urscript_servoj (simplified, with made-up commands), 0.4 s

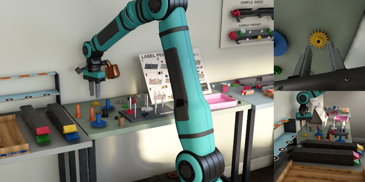R joints -30 13 106 0 60 80, 651 345 55, 0 0 -100, 77 64 0, 30. Camera -1042 405 568, 95 -15 -28, -16 -99 -1
servoj([-0.5278, 0.2334, 1.8554, 0.0035, 1.0485, 1.4001])
rq_move(186)

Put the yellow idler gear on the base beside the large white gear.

servoj([-0.5279, 0.2554, 1.8837, 0.0035, 0.9986, 1.3998])
